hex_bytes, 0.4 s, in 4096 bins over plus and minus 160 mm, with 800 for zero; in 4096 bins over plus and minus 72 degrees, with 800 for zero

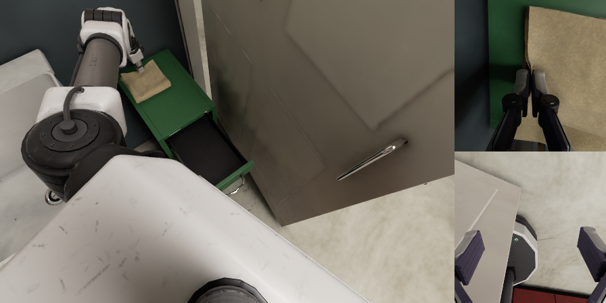R 503 658 202, 0 100 0, 80 0 -60, 96. L -390 781 719, -9 99 12, 67 15 -73, 2. Camera 1421, 0 93 38, 100 0 0

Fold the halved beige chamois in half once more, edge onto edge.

80080080080080080000080480981A800800800D17
